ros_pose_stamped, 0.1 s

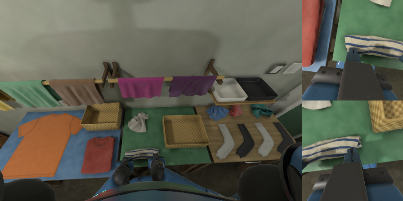R 296 -42 826, 53 0 -85, 0 -100 -1, 7. L 287 140 826, 53 -1 -85, -1 -100 0, 2. Base. Head -3 52. Camera 105 -4 1684, 62 -3 -78, -5 -100 0
right_pose: {position: {x: 0.2960, y: -0.0417, z: 0.8256}, orientation: {x: -0.962, y: 0.001, z: -0.274, w: 0.002}}
right_gripper: {position: 0.0067}
left_pose: {position: {x: 0.2867, y: 0.1401, z: 0.8256}, orientation: {x: 0.961, y: -0.003, z: 0.275, w: 0.003}}
left_gripper: {position: 0.0018}
base: {forward: 0.0000, left: 0.0000, turn_left: 0.000}
head: {pan: -0.053, tilt: 0.900}

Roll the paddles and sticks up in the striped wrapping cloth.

right_pose: {position: {x: 0.2959, y: -0.0417, z: 0.8253}, orientation: {x: -0.962, y: 0.001, z: -0.273, w: 0.003}}
right_gripper: {position: 0.0071}
left_pose: {position: {x: 0.2862, y: 0.1404, z: 0.8250}, orientation: {x: 0.961, y: -0.003, z: 0.276, w: 0.002}}
left_gripper: {position: 0.0026}
base: {forward: -0.0001, left: 0.0000, turn_left: 0.000}
